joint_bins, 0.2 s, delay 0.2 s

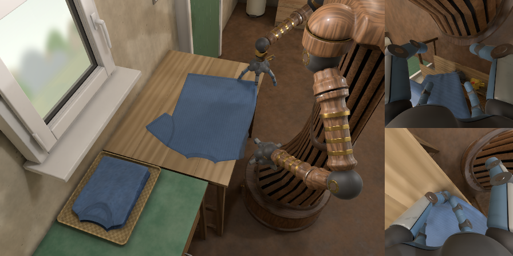R joints 94 60 -140 128 35 -78 -39, 331 -309 824, 0 0 -100, -5 100 0, 0, tips 0 -8 179, 116 0 177, 0 11 179, -116 0 177. L joints -61 -58 16 117 45 -38 -19, 193 175 731, 9 -53 -85, -70 57 -43, 139, tips 0 78 179, 80 0 179, 0 -81 179, -81 0 179. Torso joints 501. Base. Camera 214 1172 2135, 24 -59 -77, -95 -31 -6

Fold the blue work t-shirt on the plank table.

128 128 128 128 128 128 128 0 128 128 128 128 128 128 128 128 128 128 128 128 110 125 127 114 177 151 95 167 128 132 128 126 128 128 128 130 128 130 128 128 128 128 128 128
